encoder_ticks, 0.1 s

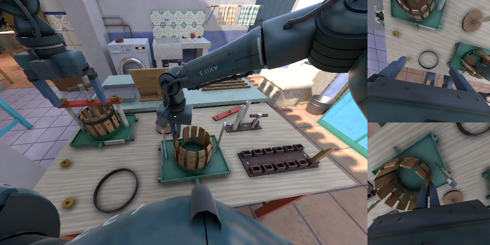R joints 120 -7 -123 84 -51 62 72, 419 77 159, -1 1 -100, 0 100 1, 6. L joints 146 67 -124 110 -64 103 -125, 369 337 319, -2 1 -100, 26 -96 -1, 110. Torso joints 336. Base. Head 7 43. Camera 112 10 509, 73 9 -68, 12 -99 0
3415,1972,648,3003,1468,2755,2862,6,3713,2808,642,3300,1316,3216,624,110,336,0,0,2048,2128,2537

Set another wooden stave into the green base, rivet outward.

3411,1968,640,3005,1466,2744,2864,0,3713,2808,642,3300,1316,3215,624,110,336,0,0,2048,2129,2537
